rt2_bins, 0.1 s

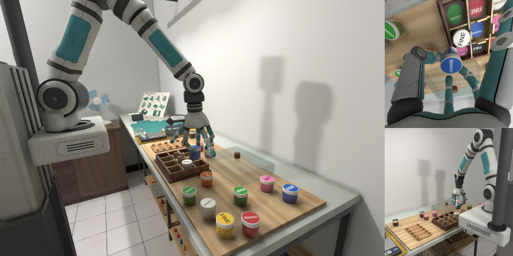R 478 -141 1001, 3 0 -100, 96 28 3, 49, tips 0 -32 145, 113 -37 129, 18 23 149, -21 30 147, -112 -37 130. Base. Camera 138 -745 1264, 45 85 -25, 88 -48 -4

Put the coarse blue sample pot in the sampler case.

0 126 145 128 127 127 133 201 128 128 128 128 128 128 128 128 128 128 128 128 128 128 128 128 128 128
